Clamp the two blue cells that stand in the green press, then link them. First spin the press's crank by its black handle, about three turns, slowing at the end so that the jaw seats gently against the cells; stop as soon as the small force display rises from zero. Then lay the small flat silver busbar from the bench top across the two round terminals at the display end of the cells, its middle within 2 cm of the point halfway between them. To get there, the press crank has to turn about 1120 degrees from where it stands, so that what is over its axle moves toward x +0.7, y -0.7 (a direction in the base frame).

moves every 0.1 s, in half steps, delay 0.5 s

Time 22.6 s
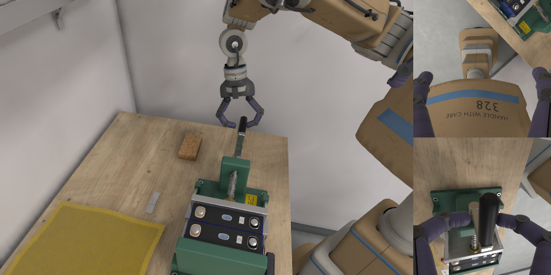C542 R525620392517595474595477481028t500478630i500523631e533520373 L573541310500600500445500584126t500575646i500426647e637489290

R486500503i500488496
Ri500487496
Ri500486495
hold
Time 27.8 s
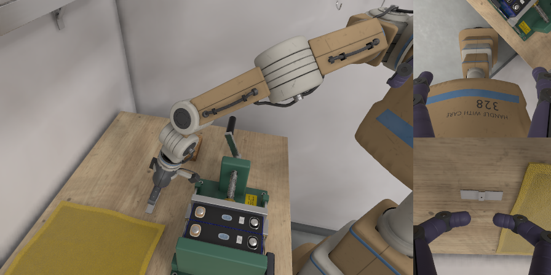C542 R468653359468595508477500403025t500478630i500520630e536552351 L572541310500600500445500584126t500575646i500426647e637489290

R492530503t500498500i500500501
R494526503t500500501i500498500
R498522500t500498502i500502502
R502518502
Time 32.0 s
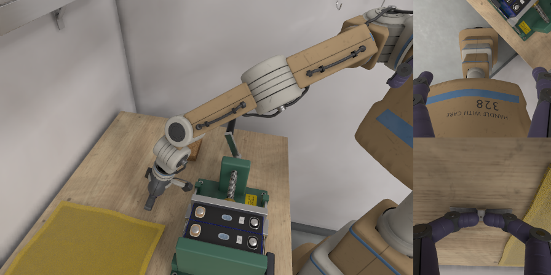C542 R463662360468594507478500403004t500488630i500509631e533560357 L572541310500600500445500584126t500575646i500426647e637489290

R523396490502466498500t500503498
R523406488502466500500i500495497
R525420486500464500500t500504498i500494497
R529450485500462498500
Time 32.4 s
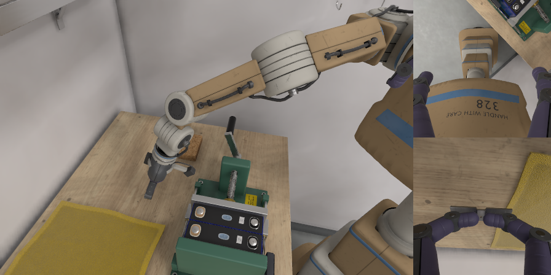C542 R465644359467594503490500401004t500488630i500509631e536544351 L572541310500600500445500584126t500575646i500426647e637489290

R529476485500462498500
R529488485500462500500t500503498i500495497
R531494483500462500500t500502499i500496498
R531496483500464500500
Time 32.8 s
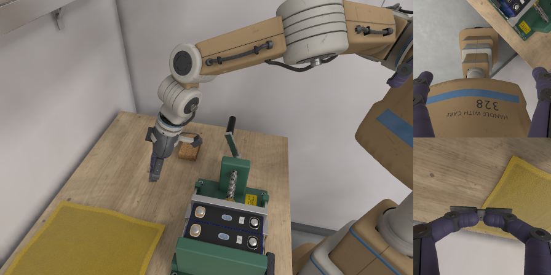C542 R470623357467594495515500401004t500488630i500509631e542530348 L572541310500600500445500584126t500575646i500426647e637489290

R531496483500464500500
R531494483500464498500
R529494483500464500500
R529496485500462500500
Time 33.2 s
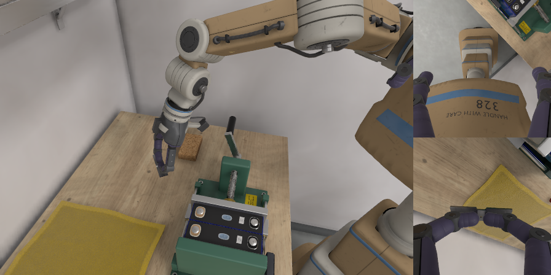C542 R475619353470594486543500410004t500488630i500509631e544528347 L572541310500600500445500584126t500575646i500426647e637489290

R531498485500462500500
R531498483500464500500
R531496483500464500500
R531496483500464500500
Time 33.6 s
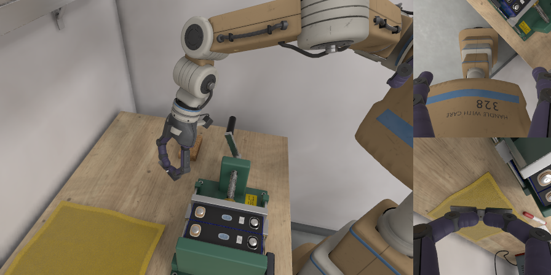C542 R481618349475595479565500424004t500488630i500509631e544527347 L572541310500600500445500584126t500575646i500426647e637489290

R531496483498462500500e495492511
R529498483498462500500e493488515
R529498483498464500500
R529498485500464498500
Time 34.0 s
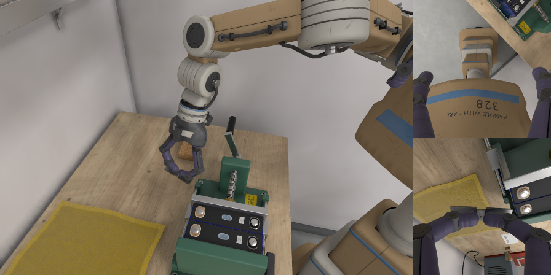C542 R487618346482594473584500446004t500488630i500509631e545528346 L572541310500600500445500584126t500575646i500426647e637489290

R531498483500464498500e495494511
R531498483498462500500e495492511
R529498483498462500500e496502504
R529498483498464500500e496504502
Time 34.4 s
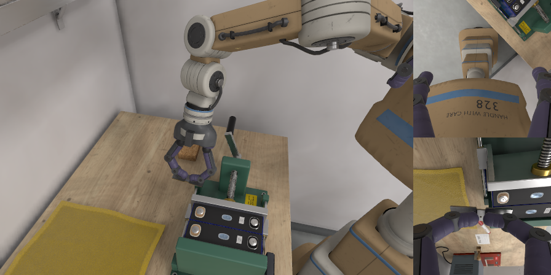C542 R493618342490594468596500471004t500488630i500509631e544526347 L572541310500600500445500584126t500575646i500426647e637489290

R530500481498464500500e497498506
R530498481498464500500e497496506
R531500483498464500500
R531500483498462498500
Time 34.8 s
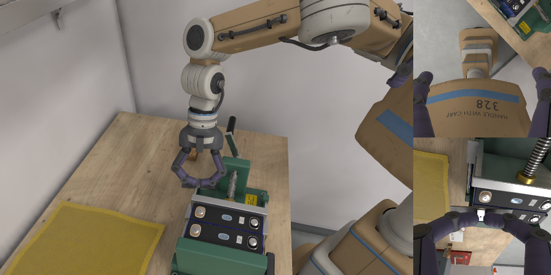C542 R499619339500594466600500499004t500488630i500509631e544525348 L572541310500600500445500584126t500575646i500426647e637489290

R528502481500462498500e494512501
R528500481500464500500e494502505
R531500483498462500500
R531500483498462498500
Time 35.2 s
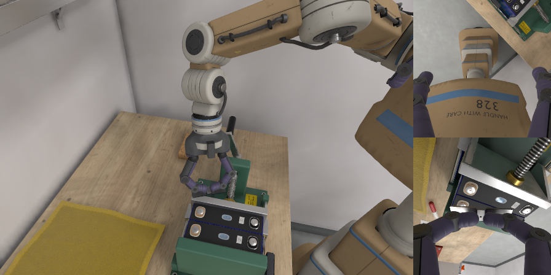C542 R505619335509593466597500526004t500488630i500509631e544525349 L572541310500600500445500584126t500575646i500426647e637489290

R530502481498464498500
R528502481498464498500e498508500
R531502483498464498500e496504502
R531502483498464498500
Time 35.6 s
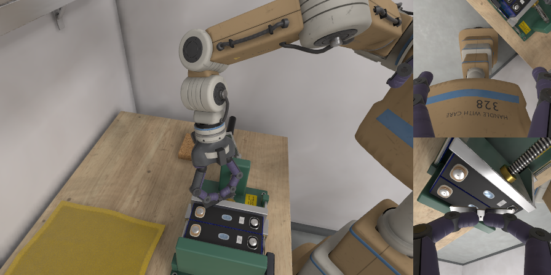C542 R511620331519593469585500552004t500488630i500509631e544526348 L572541310500600500445500584126t500575646i500426647e637489290

R531504483500464498500
R528502481500466498500
R527500483498468498500
R523500486498472498500e498508500
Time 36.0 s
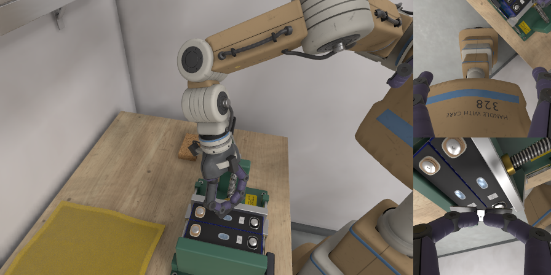C542 R517621328528592474568500573004t500488630i500509631e544528347 L572541310500600500445500584126t500575646i500426647e637489290

R521500488498476500500e498502502
R517500492500482500500e498504500
R515500493500486500500
R510498495500492500500
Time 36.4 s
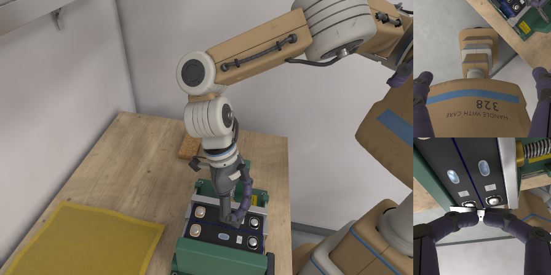C542 R523622324535592482546500589004t500488630i500509631e545531345 L572541310500600500445500584126t500575646i500426647e637489290

hold
hold
hold
hold
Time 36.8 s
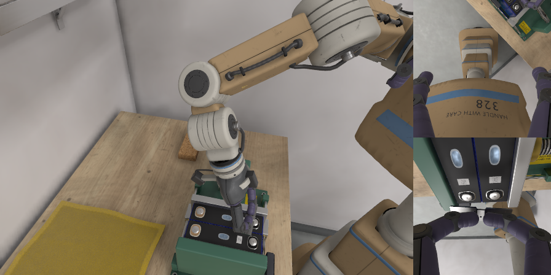C542 R526623322538591487531500595004t500488630i500509631e545531344 L572541310500600500445500584126t500575646i500426647e637489290

R510508499500496500500
R516518497500492500500
R520522494500492500500
R520522494500492500500
R514520497500494500500
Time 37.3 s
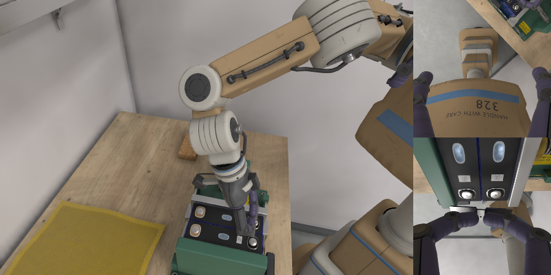C542 R527623322539591488529500596004t500488630i500509631e545531344 L572541310500600500445500584126t500575646i500426647e637489290

R510518499500496502500
R508516499
R506512499500498500500
R504508500
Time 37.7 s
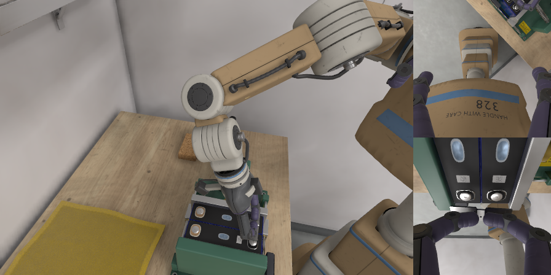C542 R529627321540591490524500597004t500488630i500509631e546534341 L572541310500600500445500584126t500575646i500426647e637489290

R504506500
hold
hold
hold
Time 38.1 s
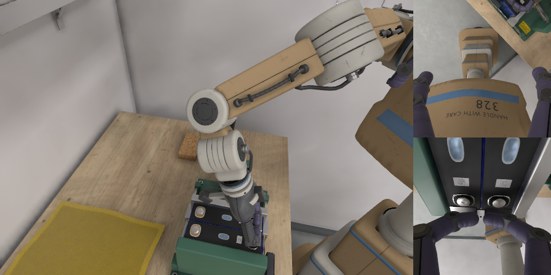C542 R531631321539592492521500598004t500488630i500509631e547537340 L572541310500600500445500584126t500575646i500426647e637489290

R504498500t500501499i500498499
Rt500499500i500499500
Rt500498500i500502500
Rt500496500i500505500
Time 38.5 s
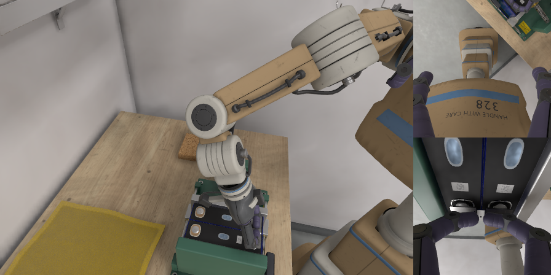C542 R531633320540591492521500598004t500488630i500509631e546538340 L572541310500600500445500584126t500575646i500426647e637489290

Rt500489501i500513500
Rt500491501i500512500
Rt500494500
Rt500499499
hold
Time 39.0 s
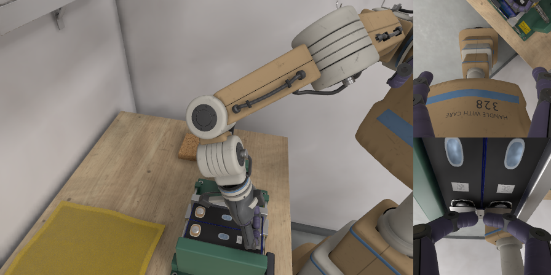C542 R531633320540591492521500598008t500486630i500510631e546538340 L572541310500600500445500584126t500575646i500426647e637489290

hold
hold
hold
hold
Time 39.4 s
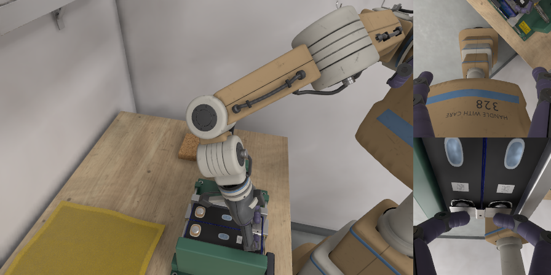C542 R531633320540591492521500598028t500477630i500522631e546538340 L572541310500600500445500584126t500575646i500426647e637489290

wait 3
R504490500
R504480500
R504468500
R504454502
R504440502
R506428499e503454516
R504422500e502450522
R504426502
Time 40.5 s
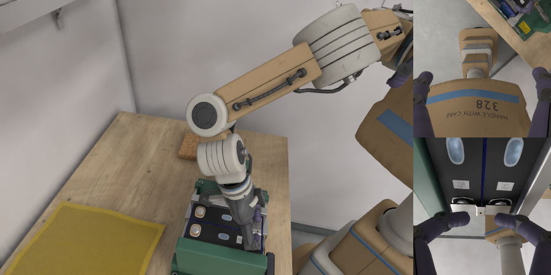C542 R531631320540591492521500598028t500477630i500522631e547536340 L572541310500600500445500584126t500575646i500426647e637489290

R504432502
R504440500
R504456500
hold
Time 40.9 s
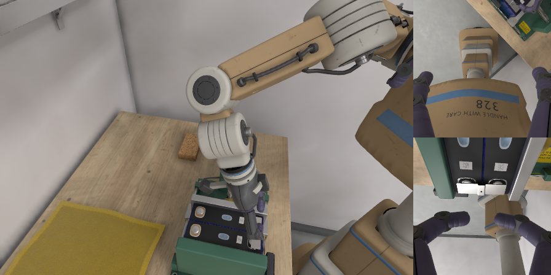C542 R531618320539592491521500598028t500477630i500522631e549526342 L572541310500600500445500584126t500575646i500426647e637489290

hold
R506498499
hold
hold
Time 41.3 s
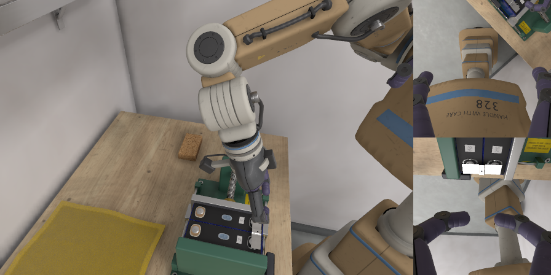C542 R530604320539592491521500598028t500477630i500522631e550519346 L572541310500600500445500584126t500575646i500426647e637489290

hold
hold
hold
hold
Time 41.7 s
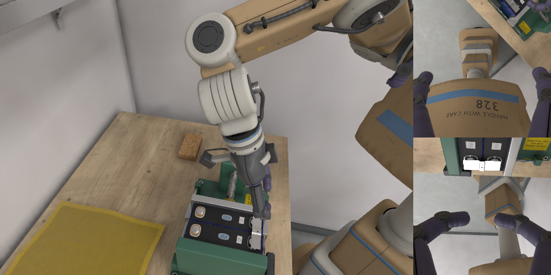C542 R531603320540591492521500598028t500477630i500522631e550519346 L572541310500600500445500584126t500575646i500426647e637489290

hold
hold
hold
hold
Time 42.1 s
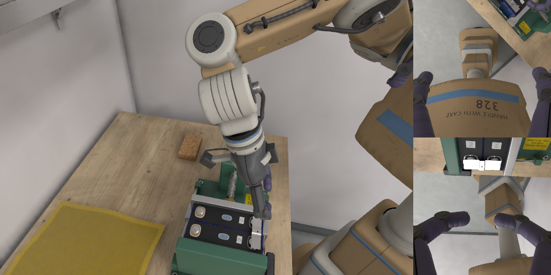C542 R531603320540591492521500598028t500477630i500522631e550519346 L572541310500600500445500584126t500575646i500426647e637489290

hold
hold
hold
hold
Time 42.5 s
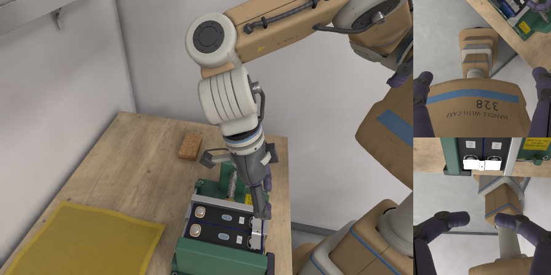C542 R531603320540591492521500598028t500477630i500522631e550519346 L572541310500600500445500584126t500575646i500426647e637489290

done
